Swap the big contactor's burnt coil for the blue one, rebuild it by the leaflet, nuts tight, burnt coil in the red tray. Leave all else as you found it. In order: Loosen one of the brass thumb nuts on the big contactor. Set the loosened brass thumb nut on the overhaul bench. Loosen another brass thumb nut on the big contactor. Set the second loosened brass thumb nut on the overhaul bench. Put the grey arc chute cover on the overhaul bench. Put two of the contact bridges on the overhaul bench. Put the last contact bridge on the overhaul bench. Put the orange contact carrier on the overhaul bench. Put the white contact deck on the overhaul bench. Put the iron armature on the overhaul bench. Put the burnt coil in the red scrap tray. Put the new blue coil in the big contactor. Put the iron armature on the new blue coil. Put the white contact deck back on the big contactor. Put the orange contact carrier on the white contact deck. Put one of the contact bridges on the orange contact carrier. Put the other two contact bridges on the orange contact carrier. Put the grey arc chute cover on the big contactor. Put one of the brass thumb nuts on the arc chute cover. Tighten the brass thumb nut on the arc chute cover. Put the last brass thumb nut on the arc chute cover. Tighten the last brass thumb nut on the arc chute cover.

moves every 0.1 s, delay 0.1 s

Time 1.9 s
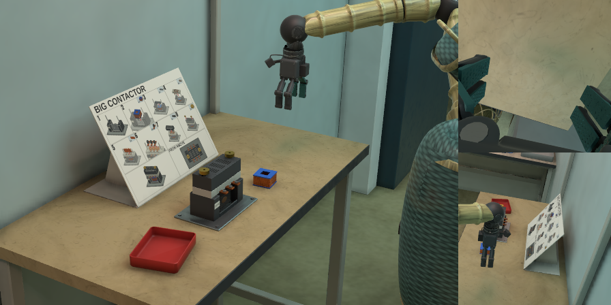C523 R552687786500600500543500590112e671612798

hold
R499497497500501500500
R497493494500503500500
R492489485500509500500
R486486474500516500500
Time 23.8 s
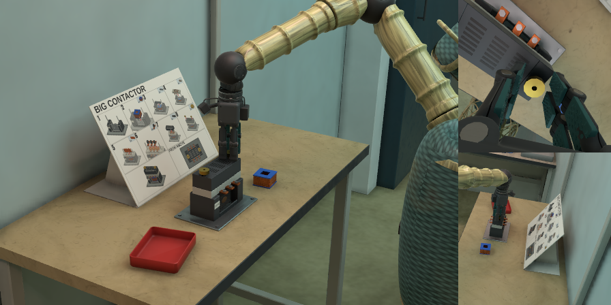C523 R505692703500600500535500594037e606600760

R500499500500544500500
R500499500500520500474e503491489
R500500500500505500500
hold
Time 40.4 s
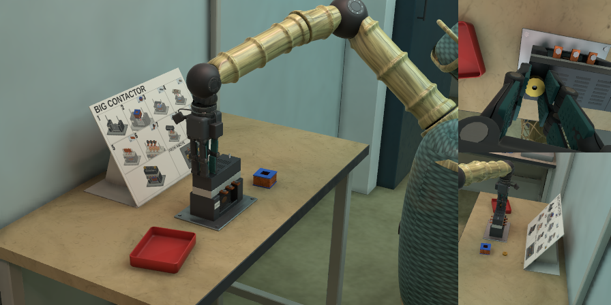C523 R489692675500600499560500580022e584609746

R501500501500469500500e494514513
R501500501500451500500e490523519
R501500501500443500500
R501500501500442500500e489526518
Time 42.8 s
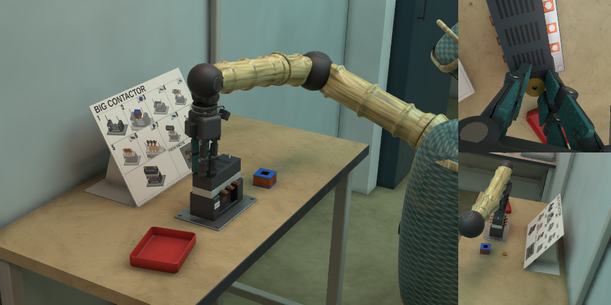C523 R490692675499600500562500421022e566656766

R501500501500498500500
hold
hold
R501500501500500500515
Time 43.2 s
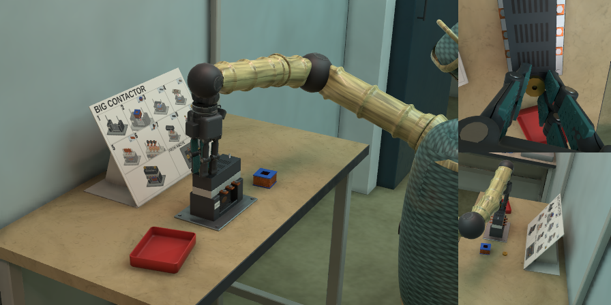C523 R490692675499600500564500424022e566656766

hold
hold
hold
R500499499500504500500
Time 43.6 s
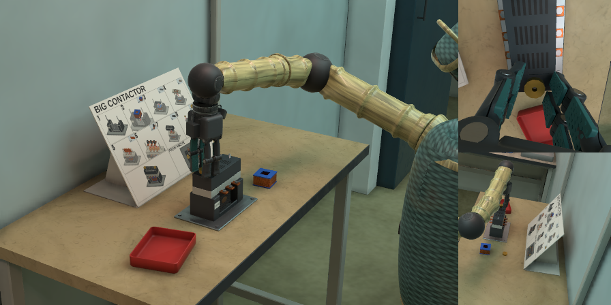C523 R490692675499600500564500423037e566656766

R500499499500523500500e501495499
R500500500500542500500
R500500500500551500500e504487498
R500499500500552500500
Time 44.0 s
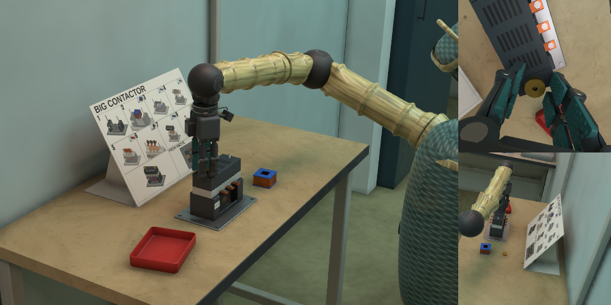C523 R490692675499600500527500404037e567653766

R500500500500552500500e504486497
R500499500500552500500
R500500500500552500500e505485497
R500499500500552500500
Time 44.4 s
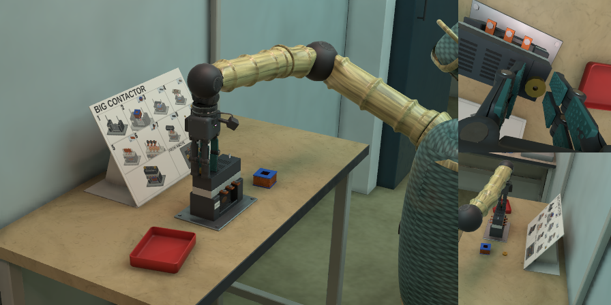C523 R490692675500600501443500418037e570645764

R500500499500552500500e505485496
R500499500500553500500
R500500500500554500500e507483495
R501499500500554500500
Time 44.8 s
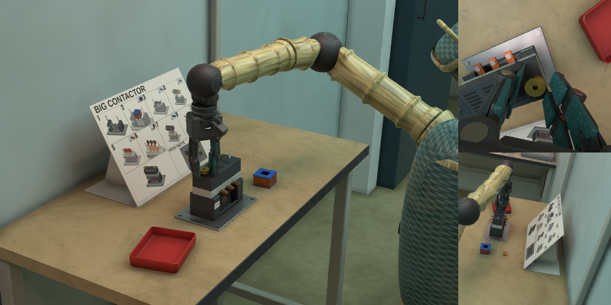C523 R489692675500600501404500473037e572639763

R500500500500554500500e507482494
R500499500500554500500e507482493
R500500500500554500500e507481492
R500499500500554500500
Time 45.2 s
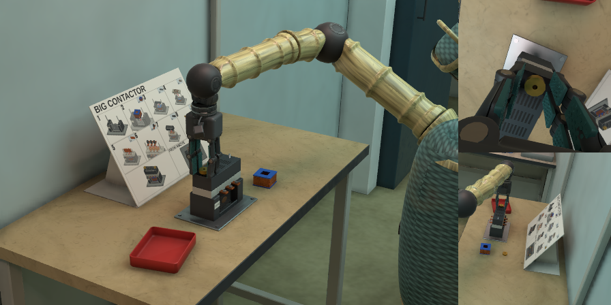C523 R490692675501600500414500551037e575631760

R501499499500554500500e509478489
R501499499500554500500e508480488
R500500500500556500500e509478487
R500499500500557500500e510476485
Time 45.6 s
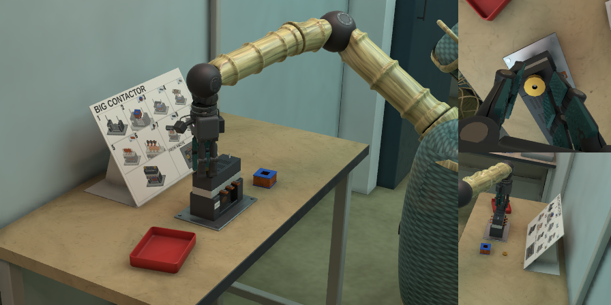C523 R490692675501600500479500598037e579622755

R500499500500557500500
R500499500500554500500e510477481
R500499500500535500500
R500500500500513500474
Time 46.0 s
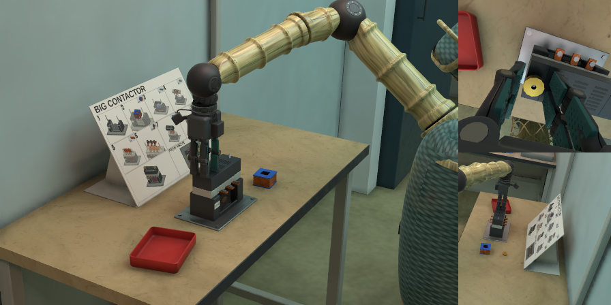C523 R490692675500600499559500581037e584610747

R500500500500502500500
hold
hold
R501500501500497500500
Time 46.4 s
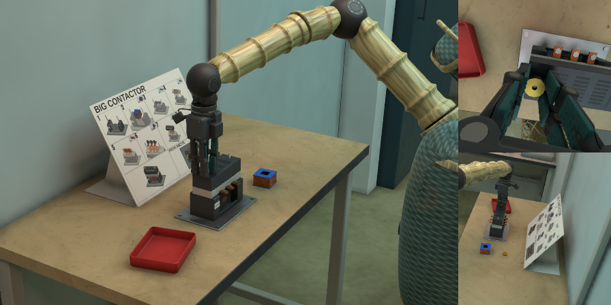C523 R489692675500600499560501580023e584610747

R501500501501478500500e495510509
R501500501501456500500
R501499501500445500500e489525518
R501499501500443499500
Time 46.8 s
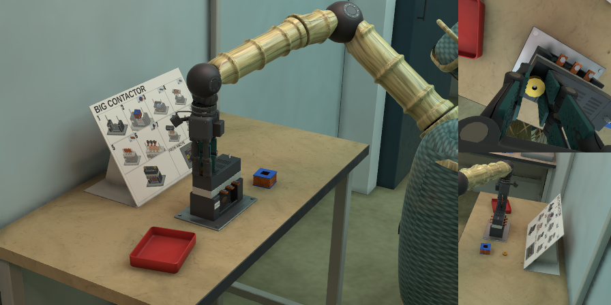C523 R489692675500600500522500598022e582614750

R501499501500443499500e489526516
R501499501500444500500
R501499501500444500500e490524514
R501499501500445500500
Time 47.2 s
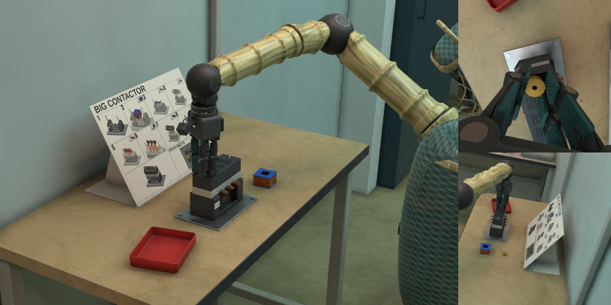C523 R489692675501600501434500575022e576627758

R501499501500445500500e492522511
R501500501500445500500
R501500501500445499500e492522509
R501500501500445499500
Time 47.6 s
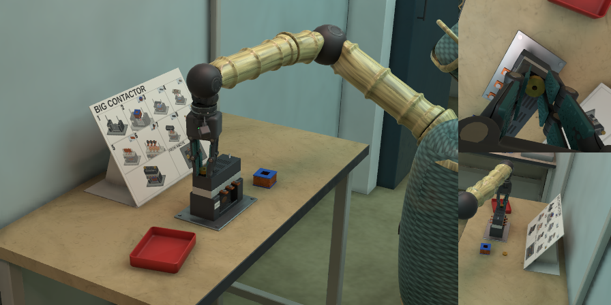C523 R489692675500600501401500514022e574633760

R501500501499445499500e493521508
R501500501500446499500e493522507
R501500501500447500500
R501499501500447500500e494519505
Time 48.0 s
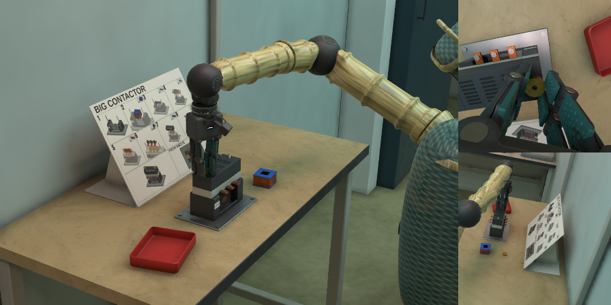C523 R489692675500600501422500438022e571642763

R501499501500447500500
R501499501500447499500e494517503
R501499501500448499500
R501499501500448499500e495516502
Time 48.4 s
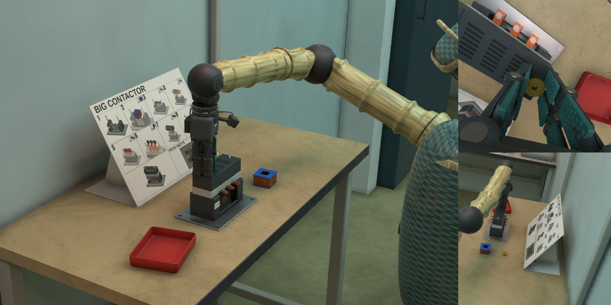C523 R489692675500600500498500400022e568650765

R501499501500448500500
R501499501500448500500e495515502
R501499501500463500500
R501499501500483500500
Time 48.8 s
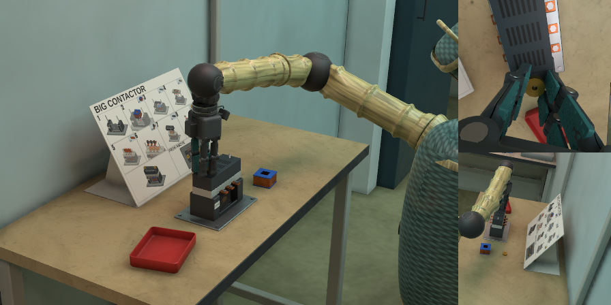C523 R490692675499600500562500421022e566656766

hold
hold
R501499501500500500515
hold
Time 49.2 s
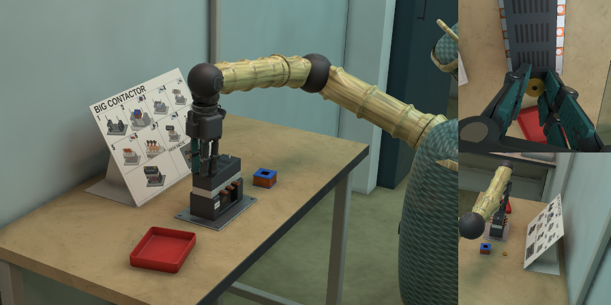C523 R490692675499600500565500424026e566656766

hold
R500500499
R499500499500501499500
R500500500500516499500e500497498
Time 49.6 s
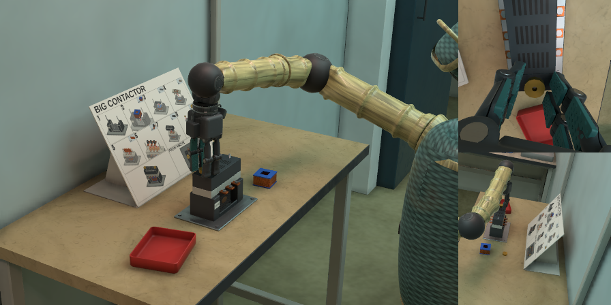C523 R490692675499600500565500424037e566656766

R500500500500537500500e503491499
R500500500501548501500e504488499
R500499500501551500500
R500500499500552500500e505485498
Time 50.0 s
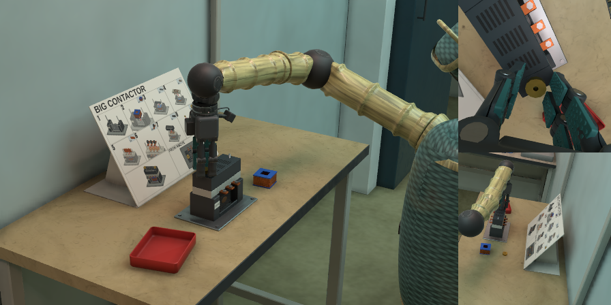C523 R490692675500600500506500400037e568651765

R500499499500552500500e505487498
R501500500500552500500
R500499500500552500500e506484497
R501499500500552500500
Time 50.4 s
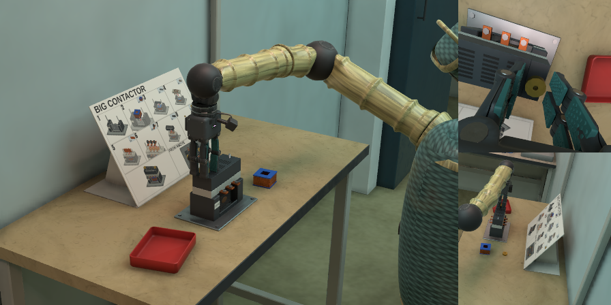C523 R490692675500600501441501419037e569646764

R500500500500552500500e506484496
R500500500500553500500e506484496
R500500500500554500500e506483495
R500499500501555500500e507481494
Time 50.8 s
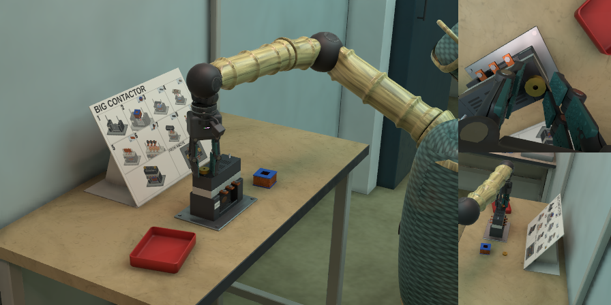C523 R490692675501600500400501495037e573637762

R500499499501555500500
R500499499500554500500e508480492
R501499500500554500500
R500500501500554500500e509480491
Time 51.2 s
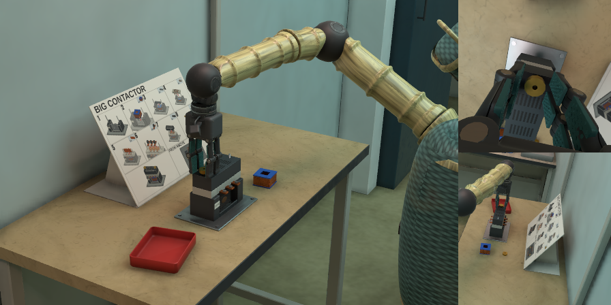C523 R490692675501600500428501570037e576628758

R500499500500554500500e508480490
R500500499500555500500e509479488
R500499500501556500500e510477486
R501499500501556500500
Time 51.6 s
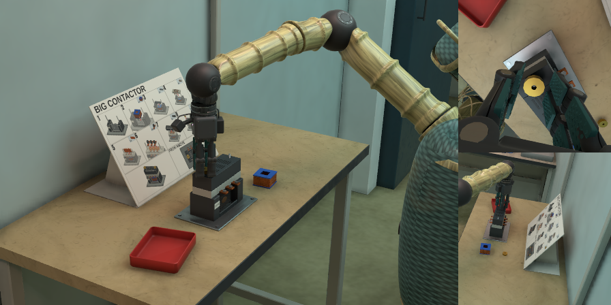C523 R490692675501600500503500600037e580619753

R500499500500557500500e511475483
R500500499500544500500
R500500500500521500500
R500500500500506500474
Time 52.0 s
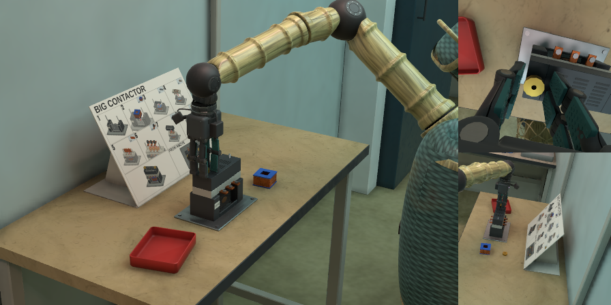C523 R490692675501600499560500580037e583611747

hold
hold
hold
hold
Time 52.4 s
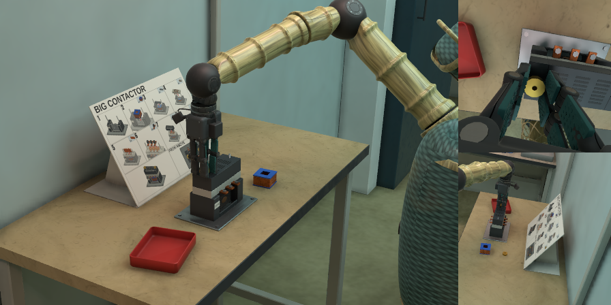C523 R489692675501600499560500580023e583610747

hold
R501499501500487500500e498507507
R501499501500464500500e493517515
R501498501500448500500e490523519
